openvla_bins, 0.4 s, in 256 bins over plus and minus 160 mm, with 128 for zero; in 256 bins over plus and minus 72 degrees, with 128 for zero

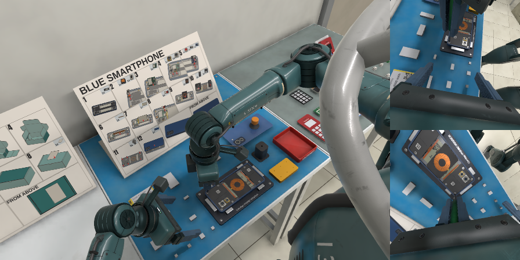R 31 137 736, 6 66 75, 12 74 -66, 12. L -31 214 695, 57 20 80, 59 58 -57, 100. Base. Camera 1525, -7 -66 -75

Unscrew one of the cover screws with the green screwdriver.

128 129 127 123 72 64 0 128 128 128 128 128 128 232 128 128 128
